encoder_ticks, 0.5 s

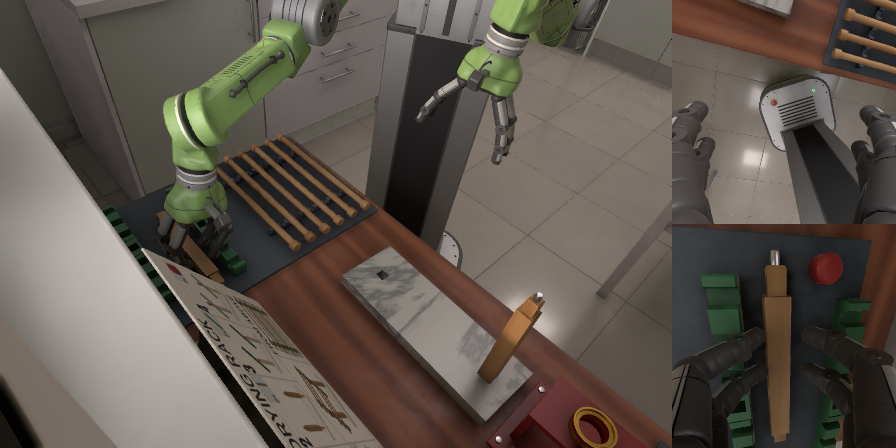R joints 8 1 58 28 23 -91 47, 590 -288 42, 18 -9 -98, 87 -45 20, 31, tips 19 -23 146, 18 24 147, -18 24 146, -18 -23 147. L joints -19 -61 78 105 119 156 -152, 301 95 214, 7 -12 -99, -30 -95 10, 126, tips 18 74 147, 18 -74 147, -18 -74 147, -18 74 147. Torso joints 759. Base. Camera 999 81 652, -67 -19 -72, -33 94 5
2142,2058,2705,2372,2308,1018,2578,31,19,-23,146,18,24,147,-18,24,146,-18,-23,147,1829,1356,2932,3243,3405,3821,317,126,18,74,147,18,-74,147,-18,-74,147,-18,74,147,759,0,0,2048

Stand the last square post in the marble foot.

2149,2116,2664,2344,2302,1035,2564,30,18,-23,146,18,24,147,-18,24,146,-18,-24,147,1829,1355,2932,3243,3405,3821,316,126,18,74,147,18,-74,147,-18,-74,147,-18,74,147,759,0,0,2048
